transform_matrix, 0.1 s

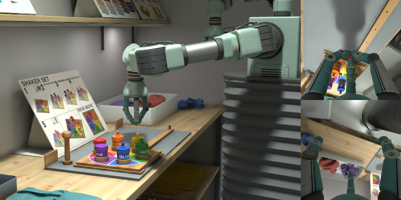R 408 -325 306, 0 0 -100, 0 100 0, 142, tips 0 -82 147, 71 41 147, -71 41 147. L 473 278 104, 0 -1 -100, -42 -91 1, 4, tips 0 10 146, 8 -5 146, -8 -5 146. Base. Camera -368 1642 447, 49 -86 -16, -87 -50 0
right matrix: -1.000 0.002 0.000 0.408 0.002 1.000 0.002 -0.325 0.000 0.002 -1.000 0.306; gripper: 0.142; thumb: 0.000 -0.082 0.147; index: 0.071 0.041 0.147; middle: -0.071 0.041 0.147
left matrix: 0.906 -0.423 -0.003 0.473 -0.423 -0.906 -0.006 0.278 0.000 0.007 -1.000 0.104; gripper: 0.004; thumb: 0.000 0.010 0.146; index: 0.008 -0.005 0.146; middle: -0.008 -0.005 0.146
base: 0.000 0.000 0.000

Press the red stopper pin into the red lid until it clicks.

right matrix: -1.000 0.002 -0.001 0.408 0.002 1.000 0.001 -0.325 0.001 0.001 -1.000 0.306
left matrix: 0.906 -0.423 0.000 0.481 -0.423 -0.906 0.006 0.353 -0.002 -0.006 -1.000 0.117; gripper: 0.000; thumb: 0.000 -0.002 0.139; index: -0.008 0.004 0.135; middle: 0.008 0.004 0.135
